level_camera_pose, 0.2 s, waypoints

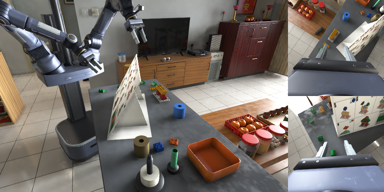R -289 312 958, 66 75 -10, -14 0 -99, 54. L -19 149 974, 39 86 -34, -66 0 -75, 54. Base. Camera 483, -1 47 88, 100 2 0
R428578489566575490486500401054 L495537493539586466434500425054 B500500500

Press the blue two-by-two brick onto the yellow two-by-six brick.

B495442524
